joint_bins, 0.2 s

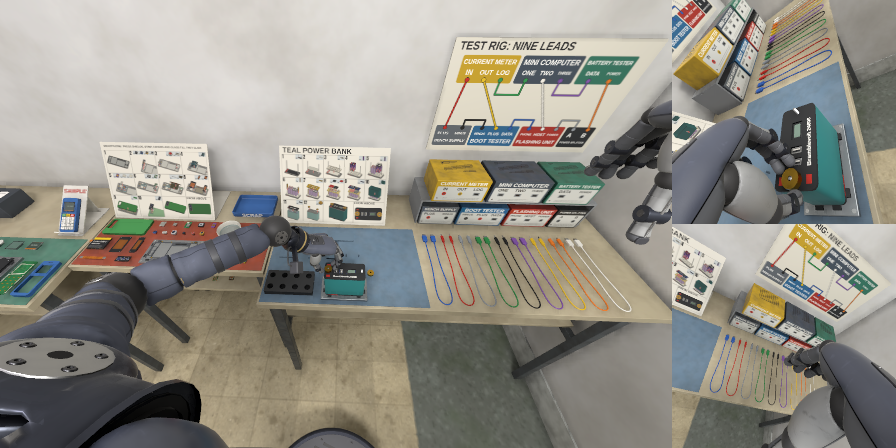R joints 113 53 -69 121 -93 102 -114, 445 -193 559, 0 0 -100, 100 0 0, 96, tips 15 -12 123, 21 106 124, 4 106 125, -13 107 122, -28 104 102. L joints 30 49 -46 97 67 -47 -19, 525 199 119, 5 -6 -100, -66 75 -8, 25, tips 15 -27 124, 23 -67 125, 6 -66 125, -10 -40 66, -21 -39 59. Torso joints 881. Base. Camera 127 27 741, 66 24 -71, 34 -94 0

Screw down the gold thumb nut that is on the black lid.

127 128 128 127 127 127 127 255 128 128 128 128 128 128 128 128 128 128 128 128 128 128 128 127 128 128 127 128 131 126 41 128 127 128 128 129 128 128 129 128 128 128 128 128 128 128 128 128 128 128
